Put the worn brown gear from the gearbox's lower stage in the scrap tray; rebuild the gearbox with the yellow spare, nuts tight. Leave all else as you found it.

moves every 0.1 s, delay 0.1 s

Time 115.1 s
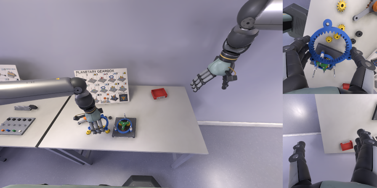C547 R583591346500600500400500502126t500425645i523574647m500574647r477574647e613505277 L426657328501600499467502594103t500561645i523446647m500440647r477444647e371555287

L448513489
L449513489
L449513489
L448514489
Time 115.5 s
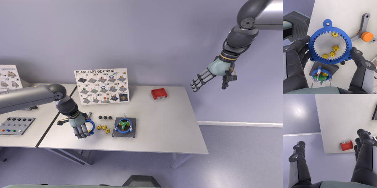C547 R583591346500600500400500502126t500425645i523574647m500574647r477574647e613505277 L404663324501600498467502594103t500561645i523446647m500440647r477444647e362558272

L448514489
L453515490
L460517491
L472524494
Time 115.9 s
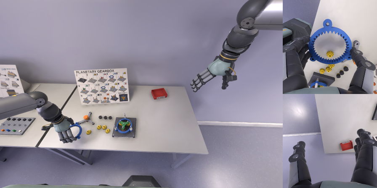C547 R583591346500600500400500502126t500425645i523574647m500574647r477574647e613505278 L383670320501600498467502594103t500561645i523446647m500440647r477444647e358560263

L486533496
L496532498
L500524499
L501513499
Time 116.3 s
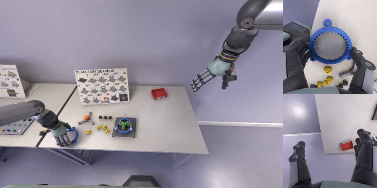C547 R583591346500600500400500502126t500425645i523574647m500574647r477574647e613505278 L376684319500600498467502594103t500561645i523446647m500440647r477444647e360564266

L501505498
hold
hold
Lt500484502i500509501m500506501r500508501
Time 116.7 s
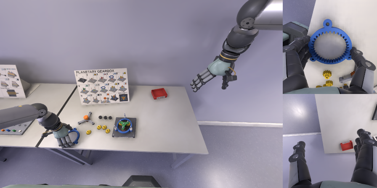C547 R583591346500600500400500502126t500425645i523574647m500574647r477574647e613505278 L376686319500600499467501594103t500561645i523446647m500440647r477444647e360564266

Lt500493501i500504500m500503500r500503500
Lt500501500i500499500m500499500r500499500
hold
Lt500501500m500499500r500499500
Lt500501500i500499500m500499500
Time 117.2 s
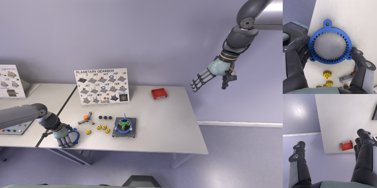C547 R583591346500600500400500502126t500425645i523574647m500574647r477574647e613505278 L376686319500600499467501594107t500563645i523444647m500438647r477442647e360564266

Lt500502500i500498500m500498500r500498500
Lt500505500i500493500m500495500r500494500
Lt500509500i500488500m500491500r500490500
Lt500510499i500489500m500492500r500491500
Lm500496500
Lr500498500
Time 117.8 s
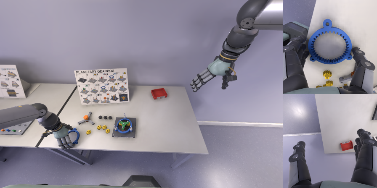C547 R583591346500600500400500502126t500425645i523574647m500574647r477574647e613505278 L376686319500600499467501594125t500572645i523432647m500429647r477432647e360564266

Lt500501500m500502500
L501493499t500498501
L501485499t500497501
L501474499
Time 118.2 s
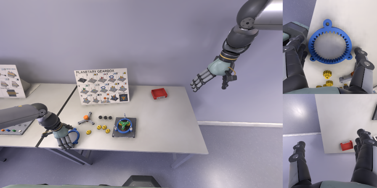C547 R583591346500600500400500502126t500425645i523574647m500574647r477574647e613505277 L377684319500600498467502594125t500573644i523431647m500431647r477431647e359563265

L501466499t500498500
L500469499
L500475500
L501486499
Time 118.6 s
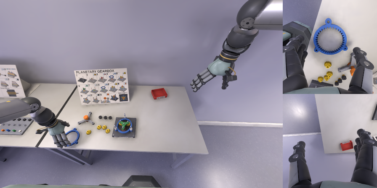C546 R583591346500600500400500502126t500425645i523574647m500574647r477574647e613505278 L376672319500600499467501594122t500571645i523431647m500431647r477431647e357560260

L501494500
hold
hold
hold
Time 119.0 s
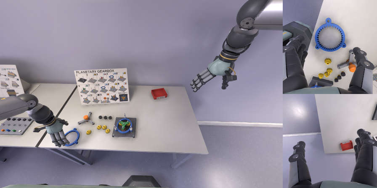C547 R583591346500600500400500502126t500425645i523574647m500574647r477574647e613505278 L377670319500600499467501594122t500571645i523431647m500431647r477431647e357560259

hold
L501499498
hold
L501499499
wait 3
Li500497499r500497499
Lt500502500i500490496m500498500r500489496
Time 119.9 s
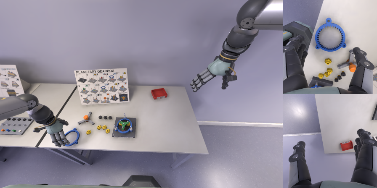C547 R583591346500600500400500502126t500425645i523574647m500574647r477574647e613505278 L377670319500600499467501594122t500571645i523431647m500431647r477431647e357560259

Lt500504500i500476490m500497500r500476490
Lt500504500i500474487m500496500r500474487
Lt500503500i500480489m500497500r500481489
Li500489492r500489492
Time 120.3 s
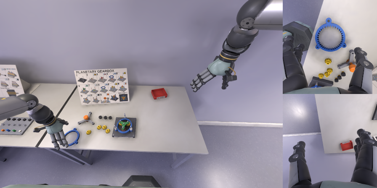C547 R583591346500600500400500502126t500425645i523574647m500574647r477574647e613505278 L377670319500600499467501594126t500575645i523405635m500426647r477405635e357560259

Li500492494r500492494
hold
Re496505501 L502499499t500499500m500501500e500506499
L509497500500501500500t500495500m500504500
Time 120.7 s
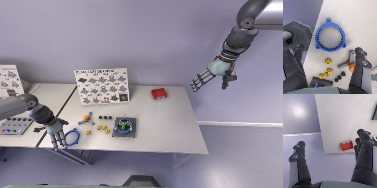C547 R583589346500600500400500502126t500425645i523574647m500574647r477574647e613504277 L377668319500600498467502594126t500575645i523397629m500427647r477397629e357558259

L519494502500502500500t500492500m500508500
L529492504500504500500t500490500m500510500
L535493504500505500500t500489500m500510500
L538491505500504500500t500491500m500510500
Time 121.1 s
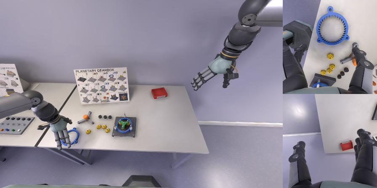C547 R583589346500600500400500502126t500425645i523574647m500574647r477574647e612504277 L388665321500600499472501596110t500565645i523397629m500437647r477397629e359559263

L538491505500504500500t500493500m500511500
L538491505500505499500t500494500m500511500
L537491505499505499500t500494500m500511500
L537491505499505500500t500493500m500511500e514498528
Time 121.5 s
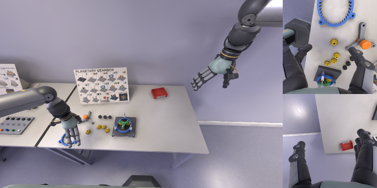C547 R583589346500600500400500502126t500425645i523574647m500574647r477574647e612504277 L404662323501600498479502598090t500557645i523397629m500450647r477397629e362559272

L538491505500505500500t500493500m500511500e515496528
L537491505500504500500t500492500m500504500
L538491504500505500500t500491500m500505500
L537491505500505500500t500491500m500504500
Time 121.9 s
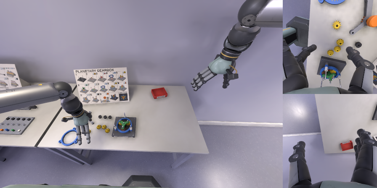C547 R583589346500600500400500502126t500425645i523574647m500574647r477574647e612504277 L420658325500600498486502599074t500550645i523397629m500458647r477397629e369558283

L537492505500505500500t500491500
L538492505500505500500t500502500e524492529
L538491505500504500500t500498500i500502502m500510499r500502501e526486530
L538492505500504500500i500501500m500501500r500500499e527490528
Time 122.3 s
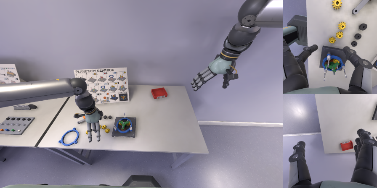C547 R583589346500600500400500502126t500425645i523574647m500574647r477574647e612504277 L436655328500600498492502600065t500545646i523397629m500463647r477398630e378555295

L538494504500505500500t500496500m500499500r500499499e527496526
L538495505500505499500t500496499i500499499e529493524
L538497505500505499500t500500499m500499500e533490524
L537498505500505500500t500495499i500498498m500509498r500503503e535492523
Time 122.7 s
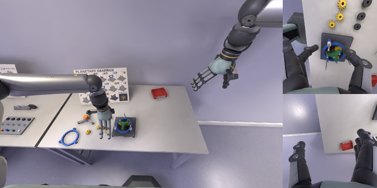C547 R583589345500600500400500502126t500425645i523574647m500574647r477574647e612504277 L453653330500600498500502600061t500542645i523400632m500463647r477397628e391551306

L536499505500505500500t500498500i500496497m500499500r500501501
L532506504500504500500
L525513503500503500500
L514522501i500499499r500499499
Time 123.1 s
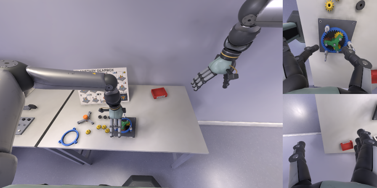C547 R583589345500600500400500502126t500425645i523574647m500574647r477574647e612504277 L466656333499600497506503600059t500540645i523398629m500463647r477399631e404553313

L505531500r500498498
L500531499
L499525499e503521500
L498515499
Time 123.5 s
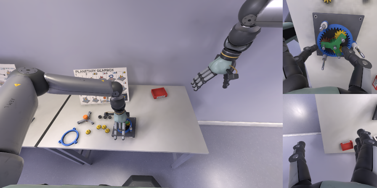C547 R583589345500600500400500502126t500425645i523574647m500574647r477574647e612504277 L468668333500600497506503600060t500540645i523398629m500462647r477399631e407561314

L498506498
hold
hold
L500499499
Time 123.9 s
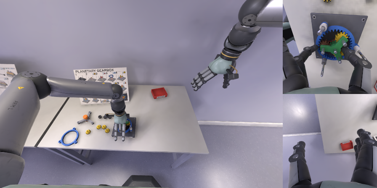C547 R583589345500600500400500502126t500425645i523574647m500574647r477574647e612504277 L468670333500600497506503600060t500540645i523398629m500462647r477399631e407563314

hold
hold
L499499500
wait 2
Lm500501500r500498498
Lt500496500m500504500
Lt500495500m500505500
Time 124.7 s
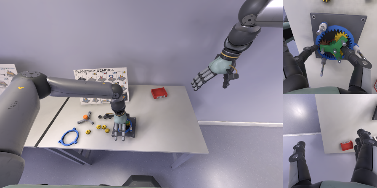C547 R583589345500600500400500502126t500425645i523574647m500574647r477574647e612504277 L468670333500600497506503600059t500539645i523398629m500463647r477399631e407563314

L499500499m500505500
Lt500495500m500505500
Lt500495500m500505500
Lt500499500m500501500
Lt500497499i500501501m500506498r500499499
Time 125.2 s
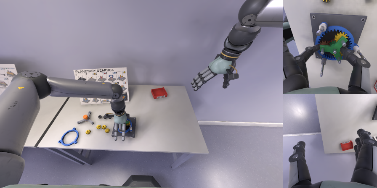C547 R583589345500600500400500502126t500425645i523574647m500574647r477574647e612504277 L468670333500600497506503600050t500535645i523398629m500467647r477400631e407563314

Lt500494498i500505505m500512497r500502501
Lt500491498i500506505m500514496r500505504
Li500506505m500513497r500507505
Lt500491499i500508506r500505504
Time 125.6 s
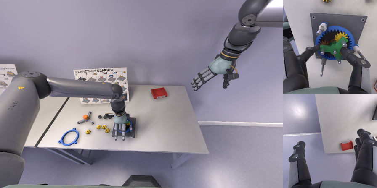C547 R583589345500600500400500502126t500425645i523574647m500574647r477574647e612504277 L468670333500600497506503600048t500535645i523405636m500469646r477407637e407563314

Li500505504r500503502
Lr500501500
Li500501501m500513498r500501500
L500490499r500503502
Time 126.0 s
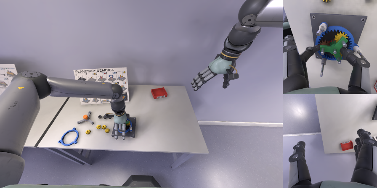C547 R583589345500600500400500502126t500425645i523574647m500574647r477574647e612504277 L468670333500600497506503600048t500534645i523410639m500469646r477411640e407563314

L500478499r500506503
L499467499
L499459499
L494464496r500504502e491477497
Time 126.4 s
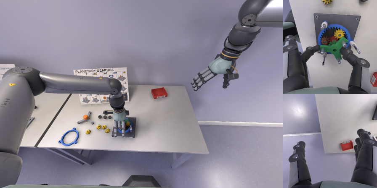C547 R583589345500600500400500502126t500425645i523574647m500574647r477574647e612504277 L468658333500600498506502600048t500534645i523412641m500469647r477417643e404556313

L488471493r500505502e488472494
L477483488e483478490
L467493483500499500500e470490483
L458498479e463496477
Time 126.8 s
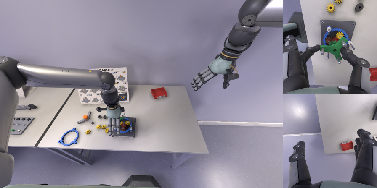C547 R583589345500600500400500502126t500425645i523574647m500574647r477574647e612504277 L459650329500600498506502600047t500534645i523412641m500469647r477422645e395547308

L452501475499499500500
L452507476
L453518475500499500500
L460528479500498500500
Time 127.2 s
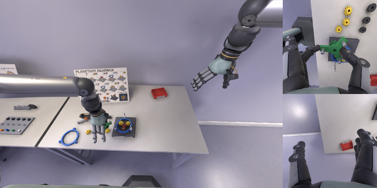C547 R583589346500600500400500502126t500425645i523574647m500574647r477574647e613504277 L439654319500600498504502600047t500534645i523412641m500469647r477422645e378550295

L466537482
L475544487
L487547493
L495540496
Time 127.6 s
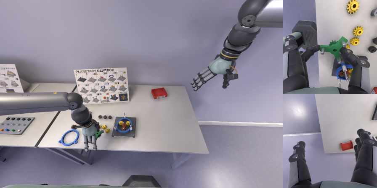C547 R583589346500600500400500502126t500425645i523574647m500574647r477574647e613505277 L428672314500600497503503600047t500534645i523412641m500469647r477422645e372559288

L499529498
L500514499
hold
hold
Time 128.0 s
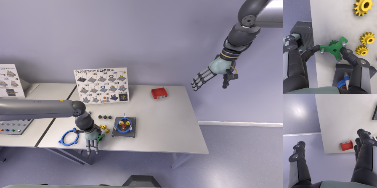C547 R583589346500600500400500502126t500425645i523574647m500574647r477574647e612504277 L427680313500600497503503600047t500534645i523412641m500469647r477422645e373564289

L500500499
Lm500512497
Lt500496499i500499500m500505499
Lt500501500m500500501
Lm500499500
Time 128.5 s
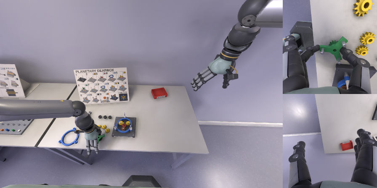C547 R583589346500600500400500502126t500425645i523574647m500574647r477574647e612504277 L427680313500600497503503600049t500534645i523412641m500468647r477422645e373564289

Lt500501500
Lt500501500i500501501m500500499
Lt500502500i500502502m500499500
Lt500506500i500498499m500495500r500495498
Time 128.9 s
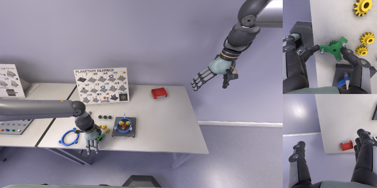C547 R583589346500600500400500502126t500425645i523574647m500574647r477574647e612504277 L427680313500600497503503600052t500536645i523412641m500466646r477422645e373564289

Lt500505500i500492494m500495500r500486492
Lt500503500i500489492m500496500r500483491
Lr500484490
L501490499i500495496r500488491
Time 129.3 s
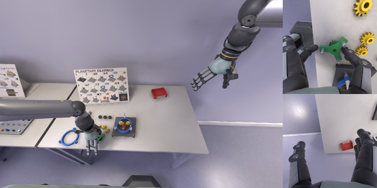C547 R583589346500600500400500502126t500425645i523574647m500574647r477574647e612504277 L427680313500600497503503600060t500540645i523404635m500462647r477405636e373564289

L501478499i500496496r500494495
L500472499i500495496r500493494
L500473499i500495495
L500480499r500496496
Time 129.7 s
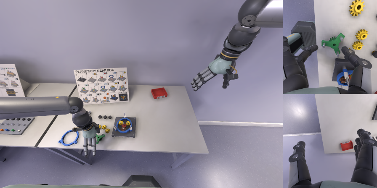C547 R583589346500600500400500502126t500425645i523574647m500574647r477574647e612504277 L428670313500600498503502600060t500540645i523399631m500462647r477399631e371559287

hold
hold
hold
hold
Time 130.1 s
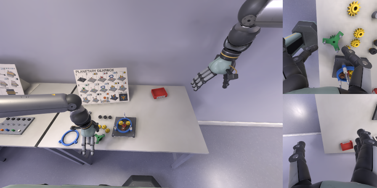C547 R583589346500600500400500502126t500425645i523574647m500574647r477574647e612504277 L428668313500600497503503600060t500540645i523398629m500462647r477398629e371558286

Lt500501500
Lt500507503m500493502
Lt500520504m500481503
Lt500530501m500470501
Lt500527499m500471498
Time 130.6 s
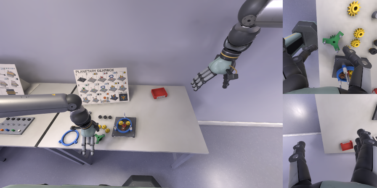C547 R583589346500600500400500502126t500425645i523574647m500574647r477574647e612504277 L428668313500600497503503600082t500550648i523398629m500450649r477398629e371558287

hold
Lt500512497
Lt500506498
hold
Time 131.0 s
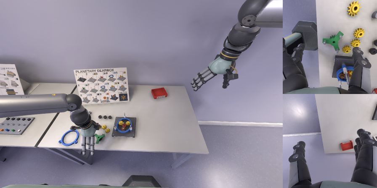C547 R583589346500600500400500502126t500425645i523574647m500574647r477574647e612504277 L428668313500600497503503600126t500573646i523398629m500427647r477398629e371558287

L502498500500499500500t500500499m500502500
L506495502500496500500t500495500m500505500
L511493503500492500500t500492500m500509500
L515492504500490500500t500490500m500510500
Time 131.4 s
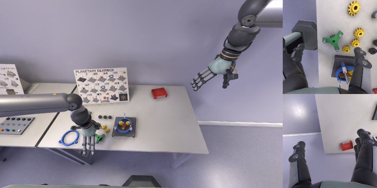C547 R583589346500600500400500502126t500425645i523574647m500574647r477574647e612504277 L429667314500600497499503600123t500571646i523398629m500430647r477398629e372558288

L516491505500489500500t500490499m500511499
L515490505500489500500t500492499m500510499
L516490505500489500500t500494499m500510499
L516491505500489501500t500494500m500510500
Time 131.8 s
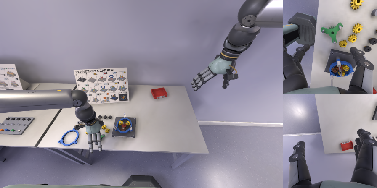C547 R583589346500600500400500502126t500425645i523574647m500574647r477574647e612504277 L436663316501600497482503598099t500561645i523398629m500444646r477398629e376557293

L516490505500489500500t500494500m500511500e513494514
L515490505500489500500t500492500m500512496
L515491505500489500500t500491500m500512491
L516492505501489500500t500491500m500512487
